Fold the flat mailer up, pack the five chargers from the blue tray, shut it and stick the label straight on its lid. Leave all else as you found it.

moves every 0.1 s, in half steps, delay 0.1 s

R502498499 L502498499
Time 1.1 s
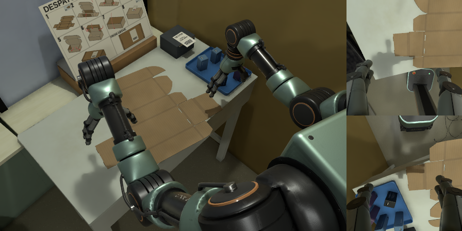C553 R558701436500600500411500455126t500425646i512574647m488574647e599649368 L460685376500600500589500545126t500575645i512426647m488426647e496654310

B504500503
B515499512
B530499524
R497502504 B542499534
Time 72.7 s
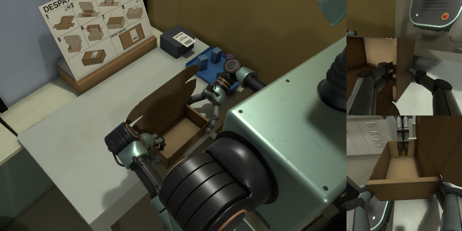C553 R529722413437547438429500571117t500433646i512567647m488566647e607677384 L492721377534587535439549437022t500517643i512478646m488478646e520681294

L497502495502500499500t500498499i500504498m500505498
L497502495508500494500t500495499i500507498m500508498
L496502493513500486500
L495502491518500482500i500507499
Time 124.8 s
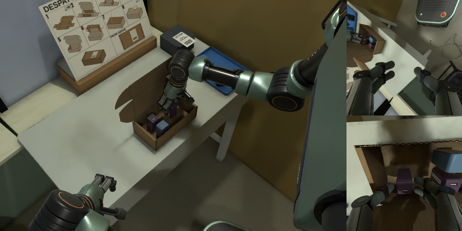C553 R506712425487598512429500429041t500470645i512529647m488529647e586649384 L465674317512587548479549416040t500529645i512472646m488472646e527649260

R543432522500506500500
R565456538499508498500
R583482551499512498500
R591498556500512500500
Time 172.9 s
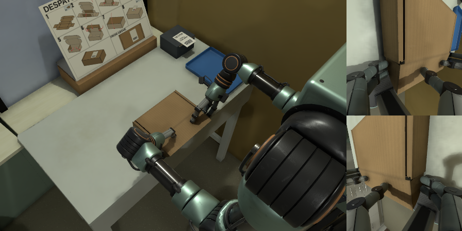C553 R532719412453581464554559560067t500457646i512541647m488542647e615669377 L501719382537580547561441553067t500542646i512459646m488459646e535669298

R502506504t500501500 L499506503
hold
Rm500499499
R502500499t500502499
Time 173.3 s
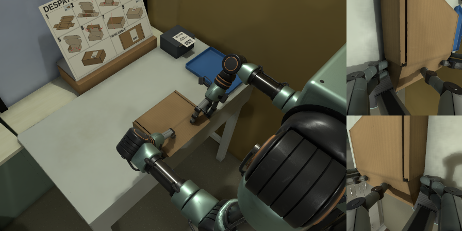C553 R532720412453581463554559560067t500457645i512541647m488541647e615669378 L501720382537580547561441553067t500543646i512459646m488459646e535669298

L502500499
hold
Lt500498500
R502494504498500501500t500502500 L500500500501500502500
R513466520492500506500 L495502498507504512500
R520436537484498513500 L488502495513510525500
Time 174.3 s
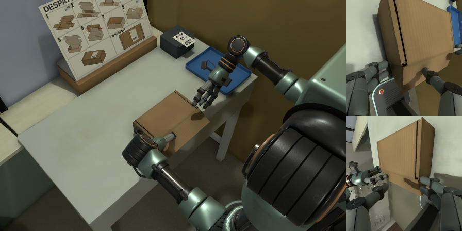C553 R529702417445567450545574550065t500458646i512541647m488541646e617668389 L498720381523580556579451537070t500546645i512459646m488459646e540670292

R424474481478500514500 L486500487519514531500t500492500
R421490478481500515500 L489498492519512531500t500492500
R418496478481500515500 L493498495519512531500t500492500
R426500480482500514500 L495498496519512531500t500492500
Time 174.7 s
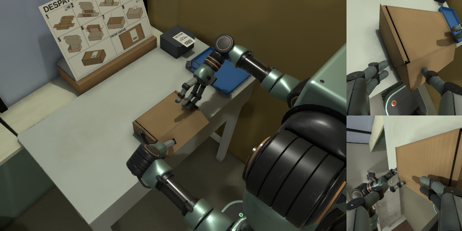C553 R512698413439553441537585538066t500458645i512541647m488541646e605665392 L495719380513575565590464524068t500544645i512459646m488459646e544669285

R452510487489500508500 L496500497519514533500t500492500
R481522494496500505500 L496502497518514534500t500492500
R499528498 L496508502517514532500t500492500
R504528500 L497512506519512531500
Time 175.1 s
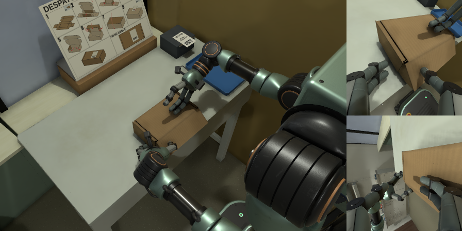C553 R506702411437546438533589533065t500458645i512540647m488540646e600662394 L494719380504568573598483511066t500542646i512459646m488459646e548669281

R503520501m500501500 L495514512519512531500
Ri500504500 L492514515519514531500
Ri500507500m500507500 L490516519517514532500t500496500
Ri500508500m500509501 L489516522516512530500
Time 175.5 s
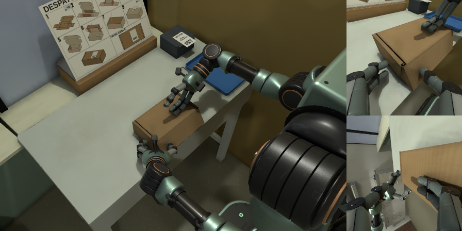C553 R506703411437548439533588534060t500458645i512535646m488535646e600662394 L494720383498557582600503500063t500539645i512459646m488459646e549669281

Ri500509500m500510501 L488514524511508521500t500498500
Ri500510500m500511501 L484510526t500499500
Ri500511500m500512500 L480506526
Ri500512500m500512500 L480504526t500501501
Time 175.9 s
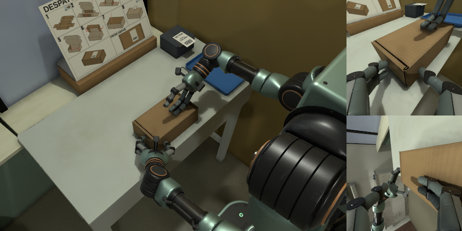C553 R506703411437548439533588534062t500458645i512537646m488537647e599662394 L491722387497553585599511496063t500539645i512459646m488459646e546669283

Ri500512500m500512500 L486502521t500501501
Ri500512500m500512500
Rm500512500 L496500509t500500501
Ri500511500m500512499 Lt500500501
Ri500511500m500512499 Lt500500501
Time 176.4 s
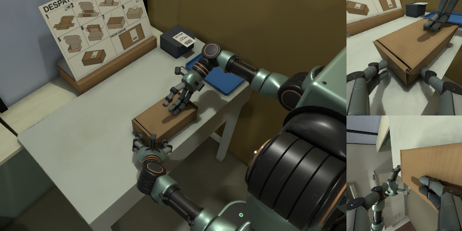C553 R505702412437548439533588535065t500458645i512540647m488539647e599662394 L490722388497553585599512496066t500542645i512459646m488459646e545669285

Rm500512499
R505512493t500496500i500515499m500516498 L498498505i500503500m500503500
R507478487496498502500t500488500i500524497m500526497 L503486480t500494500i500505500m500505500
R514444479501494506500t500481500i500534495m500536495 L504470455502498504500t500493499
R528432467508488516500i500530494m500532494 L485454447501502515500t500493499i500504500m500504500
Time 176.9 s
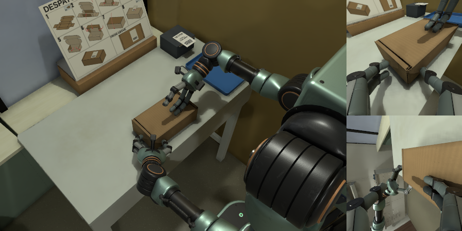C553 R506698410437548438532588536096t500448645i512560646m488561645e601664391 L490720384496553585599512497059t500538646i512462646m488462646e546669280

R546442453517482523500i500506500m500507500 L464440453499508528500t500493499i500506500m500506500
R554462451518480526500i500492503m500491503 L452438464500512534500t500497500i500503500m500503500
R555470455521480527500i500487504m500486504 L447440472499512537500t500490500i500510500m500510500
R556478461520480526500i500491502m500490502 L451454497499510537500t500489501i500512500m500512500
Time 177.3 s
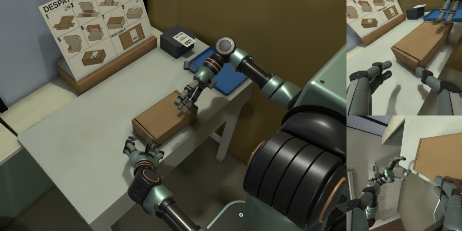C553 R516688401437545437511586551109t500439645i512565646m488566646e609667382 L480708376490552585593534490047t500532645i512467647m488467647e540666269

R556482461520478526500m500495501 L458466522500510534500t500489500i500512500m500512500
R559488462520478526500 L460472535500512534500t500498500i500505500m500505500
R559494462520480526500 L460476535499512537500t500489497i500509498m500509498
R556498461518480526500 L460476532499510537500t500497500i500503500m500503500
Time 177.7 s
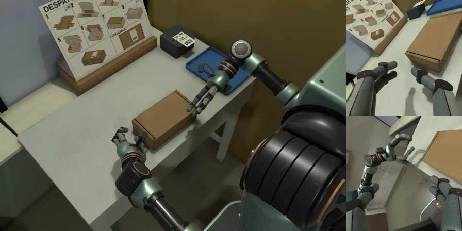C553 R528685393439544434488577563105t500438645i512561646m488561647e619669374 L471701382485549586581556482027t500522645i512478646m488478646e534667274

R556500461520478526500 L460478532499510537500t500494499i500504499m500504499
R556502461519478524500 L460478532498512535500t500488496i500510497m500510497
R556504461520480526500 L461480537498512535500t500499500i500501500m500501500
R554504465520480526500 L471490547500510534500t500494498i500506499m500506499
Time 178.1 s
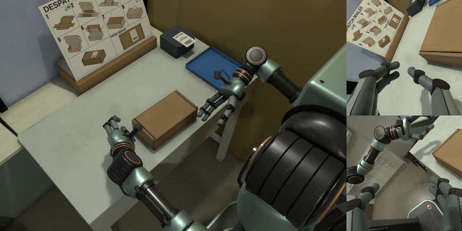C553 R540686385441543432465562570105t500439645i512561646m488561647e629669368 L462697389480546587562574475008t500511642i512486644m488486644e529668281

R555504467520480526500 L480500560501510536500t500508503i500496502m500496502
R555506467520480526500 L485504567499512537500
R551506468519480524500 L484504569499512537500
R534504480512488514500 L483502570498512535500
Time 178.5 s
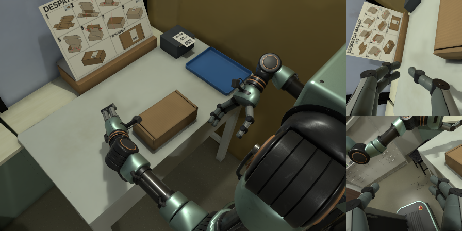C553 R551687378443543430445543571105t500439645i512561646m488561647e640668363 L458698403476540589538588471018t500518645i512483646m488483646e528668295

R512500493503496505500 L484504567498510535500
L482504568498510535500
L484504565500510534500
L491500539500506521500
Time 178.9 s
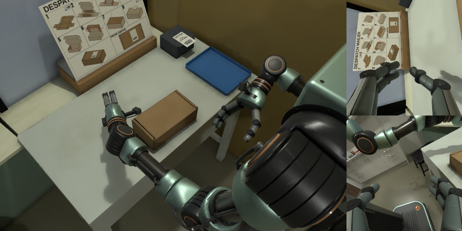C553 R552687377443542429443541571105t500439645i512561646m488561647e642667363 L454699417474534590513594468019t500519645i512482646m488482646e524666309

hold
R503498496 L502496499499500503500
hold
hold
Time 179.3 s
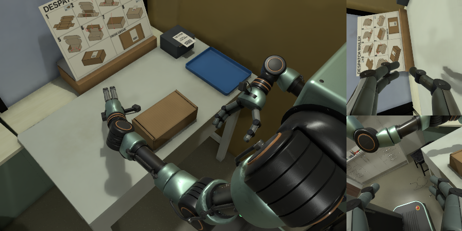C553 R552687377443542429443541571105t500439645i512561646m488561647e642667362 L453699419473534590509594468019t500519645i512482646m488482646e524665310

hold
B501500493
B503501482
B505502469
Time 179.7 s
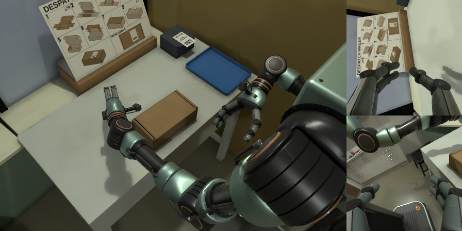C553 R553687378442542430444541572105t500439645i512561646m488561647e642667362 L454699421474534591509594467019t500519645i512482646m488482646e524665311

B507502457
L500500500 B509503445
B511503435
B511503429
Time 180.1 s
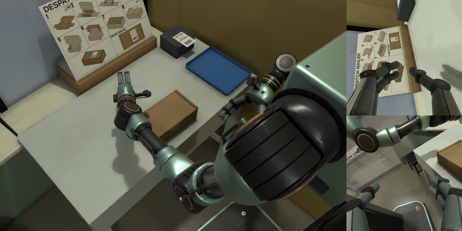C553 R559687386432542440456541580105t500439645i512561646m488561647e645667356 L469699444489534593504594466019t500519645i512482646m488482646e520665325

B512503424
B513504421
B513504421
B512503422
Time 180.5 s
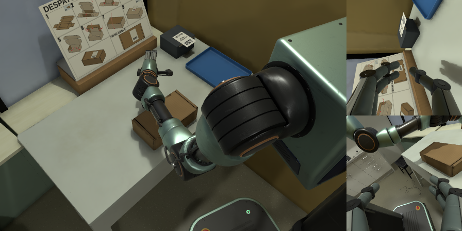C553 R570687396420542457475541588105t500439645i512561646m488561647e647667348 L495699473510534594496594466019t500519645i512482646m488482646e518665345

B512503426
B511503435
B509503442
B507502452
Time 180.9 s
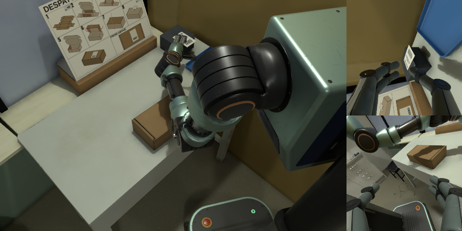C553 R580687402414542472491541591105t500439645i512561646m488561647e648667342 L520699491527534590490594467019t500519645i512482646m488482646e520665359

B505502464
B504501476
hold
hold
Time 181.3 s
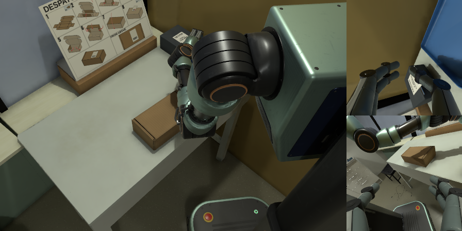C553 R586687404411542480499541591105t500439645i512561646m488561647e647667337 L535699498535534587487594468019t500519645i512482646m488482646e523665369

hold
hold
hold
hold
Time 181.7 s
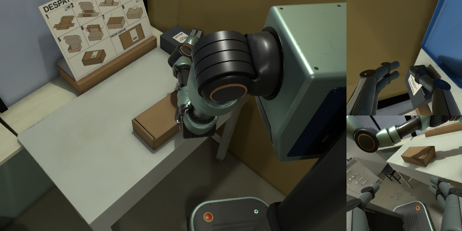C553 R586687404411542480499541591105t500439645i512561646m488561647e647667337 L534699498535534587487594469019t500519645i512482646m488482646e522665369

L497522504
L496546509
L493558513500498500500
L493552513
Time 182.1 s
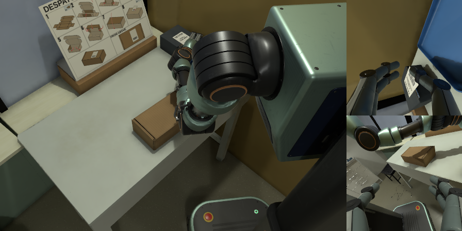C553 R586687404411542480499541591105t500439645i512561646m488561647e647667337 L534705500535534587487594469020t500519645i512482646m488482646e522664372

L497534506
hold
hold
hold
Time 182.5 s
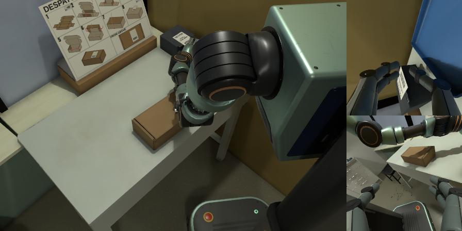C553 R586687404411542480499541591105t500439645i512561646m488561647e647667337 L533711501534534588488594469020t500519645i512482646m488482646e521662376

L493498508
L482498518
L476498524
L477498521498500501500
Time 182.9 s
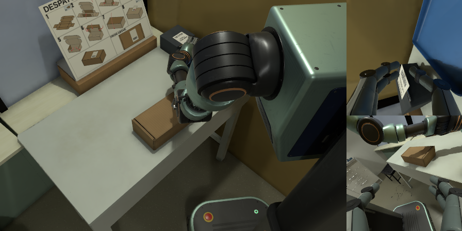C553 R586687404411542480499541591105t500439645i512561646m488561647e647667337 L530711504534534588488594468020t500519645i512482646m488482646e519660381

L477496521
L481496519t500496500i500503500m500503500
L488498511i500504500m500504500
L495500503t500495500i500504500m500504500
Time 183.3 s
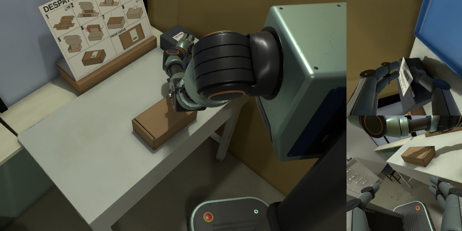C553 R586687404411542480499541591105t500439645i512561646m488561647e647667337 L526711508534535587487594468015t500517645i512484646m488484646e517656386

L498502496t500495500i500504500m500504500
L500500496t500495500i500504500m500504500
L500500496t500495500i500504500m500504500
L500500496t500495500i500504500m500504500
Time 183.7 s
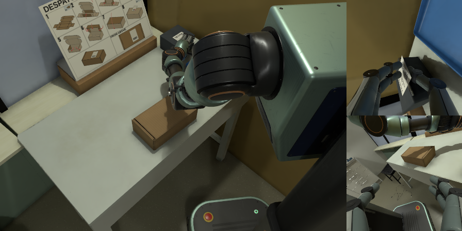C553 R586687404411542480499541591105t500439645i512561646m488561647e647667337 L526712508534535587487594468005t500511645i512489646m488489646e517656387

Lt500495500i500504500m500504500
Lt500495500i500504500m500504500
Lt500499500i500500501m500505500
Lt500498499i500501499m500501500
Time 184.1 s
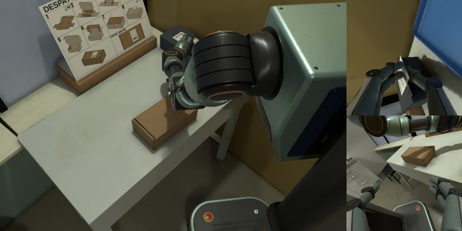C553 R586687404411542480499541591105t500439645i512561646m488561647e647667337 L526712508534535587487594468000t500508646i512491647m488492647e517656387

Lt500497498i500503498m500501499
Lt500495498i500504498m500501499
Li500504499
Lt500496499
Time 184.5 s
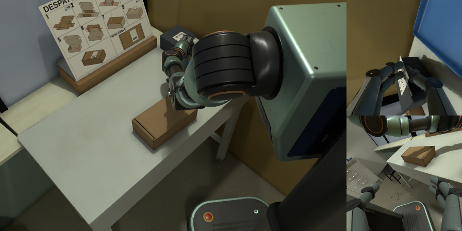C553 R586687404411542480499541591105t500439645i512561646m488561647e647667337 L526712508534535587487594468000t500507645i512491646m488492646e517656387

hold
hold
L502492499t500498499i500502499
L502486499t500500499i500499500m500501500
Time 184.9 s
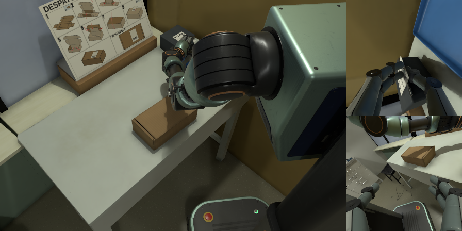C553 R586687404411542480499541591105t500439645i512561646m488561647e647667337 L526712508534535587487594468000t500507646i512491647m488492647e517656386

L503480496t500502500i500498500m500498500
L504478495t500503500i500497500m500497500
L505476493t500503500
L505472493i500499500
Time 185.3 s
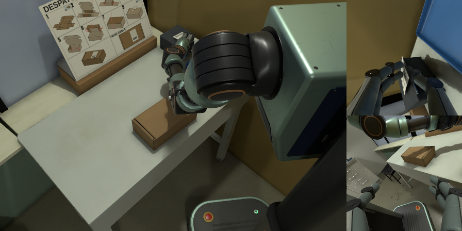C553 R586687404411542480499541591105t500439645i512561646m488561647e647667337 L527708508534535587487594468003t500510646i512489647m488490647e517658383

L508466489
L511460487t500501500
L513458486
L513460486
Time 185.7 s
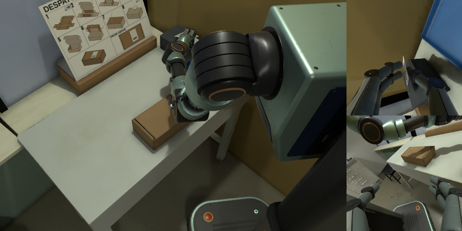C553 R586687404411542480499541591105t500439645i512561646m488561647e647667337 L528701506534535587487594468005t500511646i512489647m488489647e519661378

L508474489
hold
hold
hold
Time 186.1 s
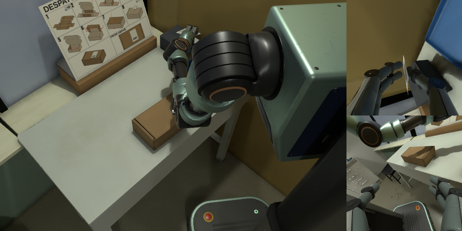C553 R586687404411542480499541591105t500439645i512561646m488561647e647667337 L529698504534535587487594468005t500511646i512489647m488489647e519662376

hold
hold
hold
Lt500499500 B500500502
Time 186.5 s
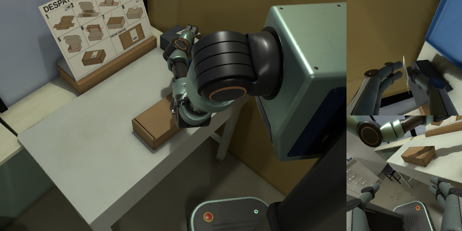C553 R586687404411542480499541591105t500439645i512561646m488561647e647667337 L529698504534535587487594468005t500511646i512489647m488489647e519662376

B499500509
B498500522
B497500536
B496500548
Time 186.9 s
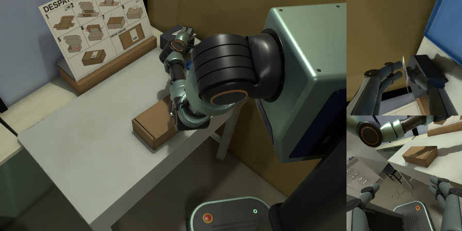C553 R582687404413542475494541591105t500439645i512561646m488561647e647667340 L520698500529535589489594467004t500511646i512489647m488489647e517662371

B494500557
B493499567
L501496497 B493499573
B493499577
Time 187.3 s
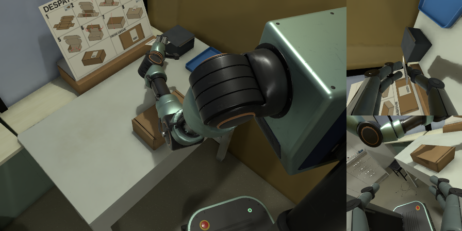C553 R569687399419542459477541588105t500439645i512561646m488561647e645667348 L490698482512535593496594466004t500511646i512489647m488489647e511662355

Lt500501500 B493500578
B493499578
B494499575
B494499569
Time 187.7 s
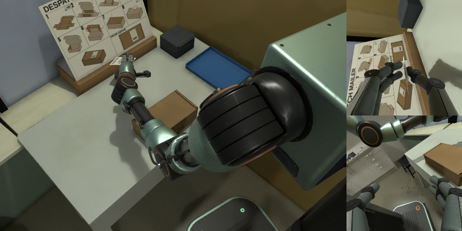C553 R557687392429542444460541582105t500439645i512561646m488561647e642667356 L463698458493535594503594465005t500511646i512489647m488489647e509662340

B495500560
B495500551
B497500538
B498500526
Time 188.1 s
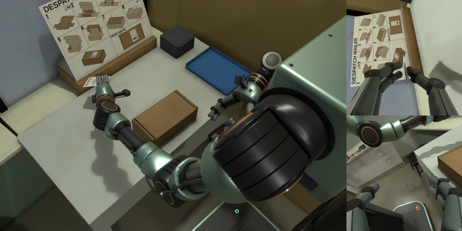C553 R547687383440542432446541573105t500439645i512561646m488561647e636667364 L443698431477535591509594466005t500511646i512489647m488489647e509662321

Lt500499500 B499500512
hold
hold
hold
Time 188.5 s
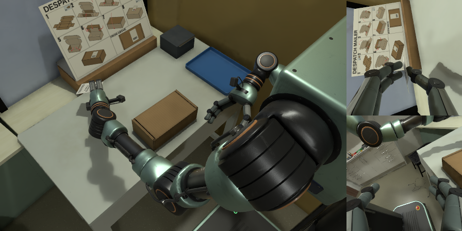C553 R546687382441542431444541572105t500439645i512561646m488561647e635667365 L441698428475535590509594467005t500511646i512489647m488489647e510662319

hold
hold
R482506530507492510500 L535496486500510500500
R463512563516486517500 L568496475499522498500
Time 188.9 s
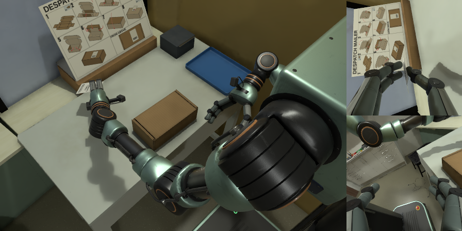C553 R545688384442542431442538572105t500439645i512561646m488561647e634668367 L443697427477535591508594466004t500511646i512489647m488489647e511663318

R454516581517482520500 L586498470498528496500
R455516578517482520500 L584498471499528498500t500501500
R455516578520482521500 L585500469499528498500
R451516575520484521500 L587500468501528497500
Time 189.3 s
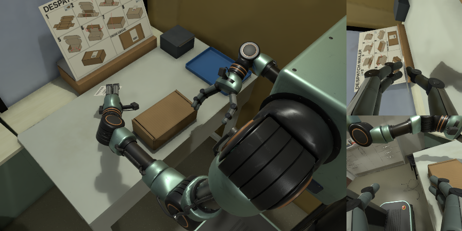C553 R536691399444542428430523568105t500439645i512561646m488561647e625670381 L459698422493536593504593464005t500511646i512489647m488489647e516666312

R444522570516486518500 L588498470501528497500
R439530564514488513500 L588500470500528496500
R434534560513490511500 L584500471498528496500
R437532556513490511500 L585502469498530496500
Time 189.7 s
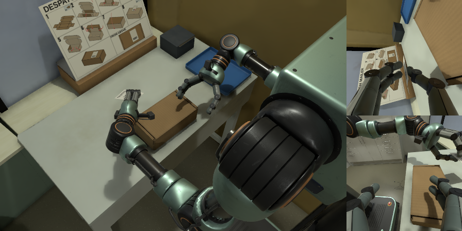C553 R522698415447543427421505561105t500439645i512561646m488561647e607666399 L479698415514537592498593463005t500511646i512489647m488489647e525669304

R461520534508494507500 L585504469499530498500
R488506511 L586508470501528497500t500499499
L588510470501528497500
L580512471501526497500
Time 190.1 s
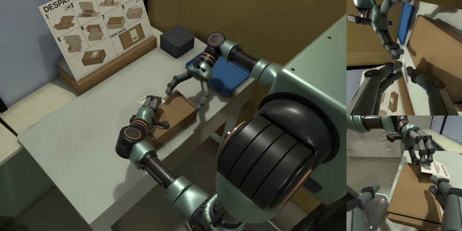C553 R517700419448544427419500558105t500439645i512561646m488561647e601663404 L497700409533537587493593464005t500511645i512489647m488489647e532670301

L552510482499518498500
hold
Lt500500501
Lt500501501
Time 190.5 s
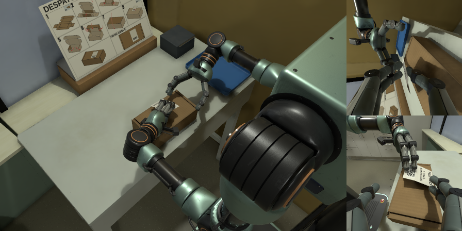C553 R517700419448544427419500559105t500439645i512561646m488561647e601663404 L504701407539537584490593464004t500510645i512489647m488489647e535670300

R501496497501500502500
hold
L501498497
L501498497
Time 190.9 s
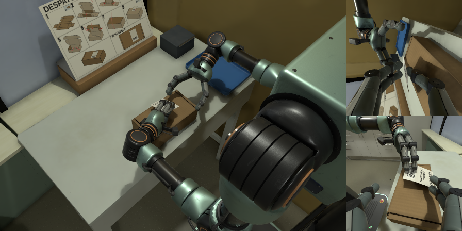C553 R517700419447544427419500559105t500439645i512561646m488561647e601663403 L504701407540537584490593464005t500511646i512489647m488489647e535670300

R502500499
hold
R502498499
hold
R493500490 L502502499496500497500
